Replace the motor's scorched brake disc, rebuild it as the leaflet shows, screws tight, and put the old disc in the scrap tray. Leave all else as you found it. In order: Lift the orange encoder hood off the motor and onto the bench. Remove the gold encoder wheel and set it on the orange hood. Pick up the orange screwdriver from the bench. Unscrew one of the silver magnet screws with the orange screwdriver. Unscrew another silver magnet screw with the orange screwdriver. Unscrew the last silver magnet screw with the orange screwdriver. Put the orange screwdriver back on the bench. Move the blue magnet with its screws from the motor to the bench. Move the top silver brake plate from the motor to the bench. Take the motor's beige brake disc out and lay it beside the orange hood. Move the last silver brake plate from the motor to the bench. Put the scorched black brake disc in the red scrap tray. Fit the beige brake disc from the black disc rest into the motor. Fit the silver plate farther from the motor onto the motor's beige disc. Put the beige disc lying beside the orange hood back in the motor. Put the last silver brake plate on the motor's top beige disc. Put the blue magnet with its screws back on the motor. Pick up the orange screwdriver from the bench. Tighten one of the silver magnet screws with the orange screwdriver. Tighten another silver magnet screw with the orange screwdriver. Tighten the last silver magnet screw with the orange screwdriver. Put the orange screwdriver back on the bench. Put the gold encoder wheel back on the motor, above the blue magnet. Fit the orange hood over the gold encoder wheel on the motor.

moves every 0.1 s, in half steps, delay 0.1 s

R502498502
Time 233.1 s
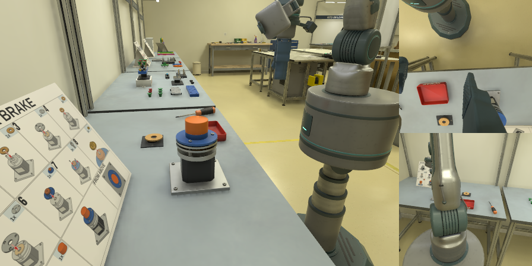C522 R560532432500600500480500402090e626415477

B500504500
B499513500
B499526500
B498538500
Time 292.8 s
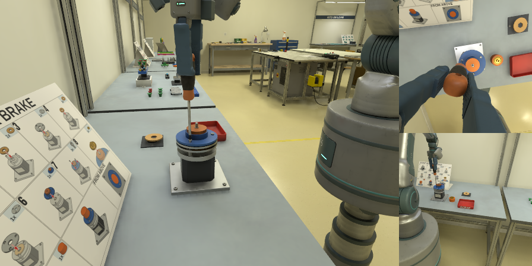C522 R496521389498600501512499599031e584429414

R500500502501478504500
hold
R500500502
hold
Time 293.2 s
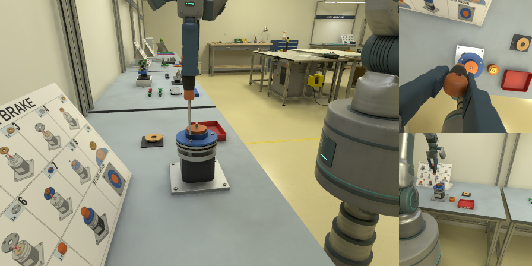C522 R495521389498600501501499600031e584429414

R500496502
R504494501498510502500
R508492498498550502500
R511492494500594502500
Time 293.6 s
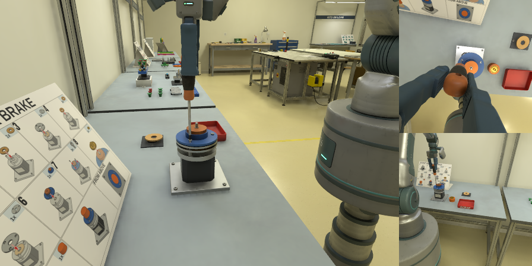C522 R496521389498600501518499598031e585428414

R512494489500614502500
R512498489500616500500
R508498488498616500500
R504498489498616500500
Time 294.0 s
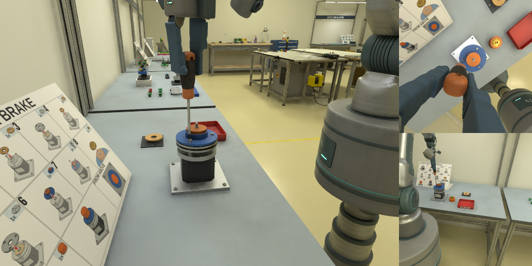C522 R498521386499600503587499549031e585428412

R500496488498616500500
R498496488498616500500
R496498491500616500500
R495498493500616500500
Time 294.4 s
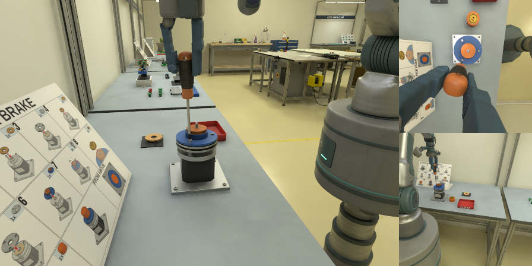C522 R497521383502600503593499464031e583430411

R491496494500616502500
R489496496500616502500
R490498500500616502500
R489496504500616502500
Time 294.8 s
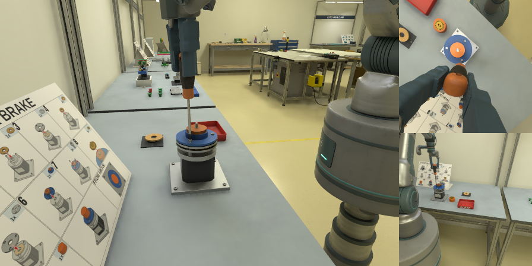C522 R494521382504600501531500405031e580433410

R491496506500616502500
R491496508500616502500
R492496512500616502500
R494496513502616502500
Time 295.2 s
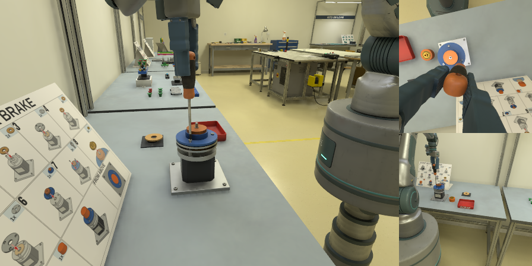C522 R491521383502600498446499416031e579433412

R499496515502616502500
R501496514502616502500
R503496516502616502500
R507498515502610500500
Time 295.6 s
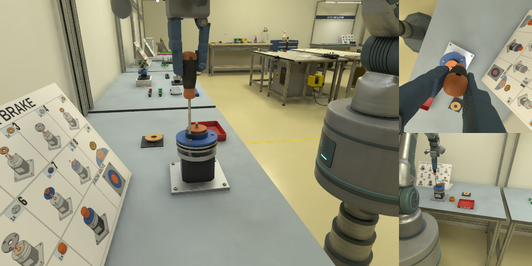C522 R491521386500600497401499489031e580432413

R508496511500586500500
R508498509500558500500
R505500505502530500500
R502504502502504500500
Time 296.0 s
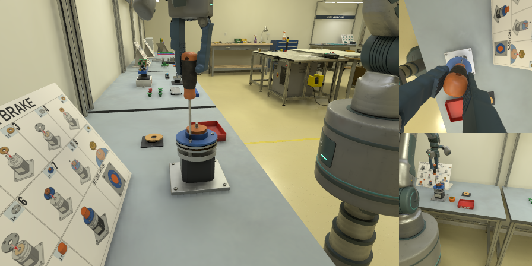C522 R492521388498600498407499536031e581431414

R500502498500470498500
R499502496498438498500
R500502492498410500500
R502498487498392500500
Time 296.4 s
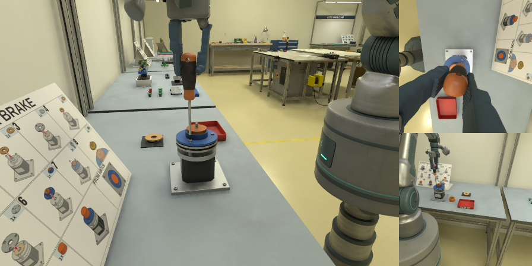C522 R491521387500600498400500495031e580432413

R503498485498386500500
R506498487498386498500
R510498490498386498500
R513498491498386498500
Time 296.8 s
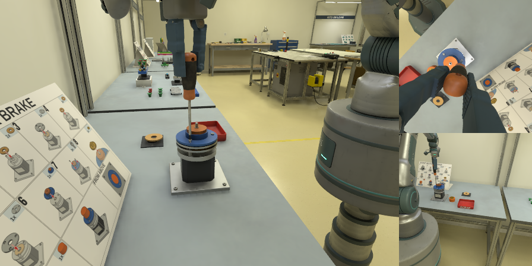C522 R491521383502600499439500421031e579433411

R513498495498386498500
R514498497498386498500
R516498499500388498500
R516498501500388498500
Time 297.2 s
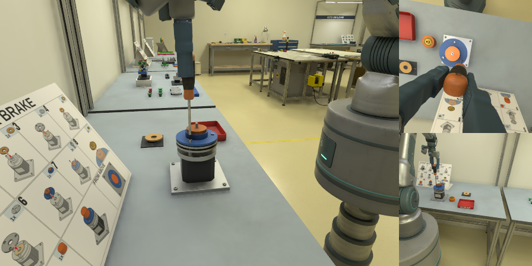C522 R494521382503600500521500402031e580432411

R515498505500386498500
R514498507500386498500
R512498510500386500500
R513498512500386500500
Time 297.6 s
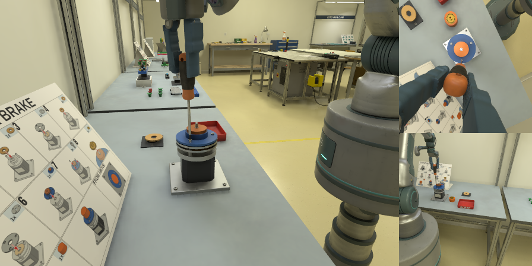C522 R497521383502600502588499453031e583430411

R509498515500386500500
R505498515500386500500
R501498516500386500500
R499500515500386500500
